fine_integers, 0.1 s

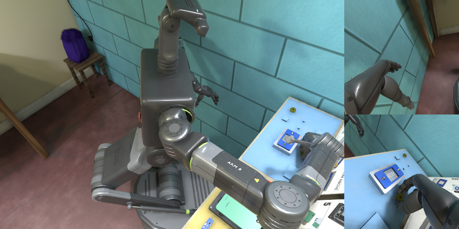R 524 -182 818, 0 0 -100, 43 90 0, 18, tips 15 27 124, 23 59 125, 6 61 125, -10 40 64, -21 39 58. L 238 324 611, 0 0 -100, -100 0 0, 96, tips 15 12 123, 21 -106 124, 4 -106 125, -13 -107 122, -28 -104 102. Base. Camera 51 -672 1688, -1 66 -75, 99 -8 -9
52441,-18230,81761,6899,30629,-8,1784,1525,2727,12384,2342,5921,12457,645,6102,12488,-966,4004,6356,-2094,3922,5764,23820,32436,61071,22210,-22187,4,9600,1501,1202,12307,2111,-10568,12423,398,-10622,12529,-1255,-10689,12155,-2816,-10437,10222,0,0,0

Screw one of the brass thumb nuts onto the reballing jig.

52500,-18193,82471,6899,30630,-5,232,1625,4027,12084,2245,5310,12345,545,5402,12188,-969,4010,6137,-2008,3921,5537,23806,32440,61075,22208,-22183,20,9600,1502,1198,12309,2111,-10565,12424,398,-10618,12530,-1256,-10691,12154,-2816,-10435,10223,-12,-4,0
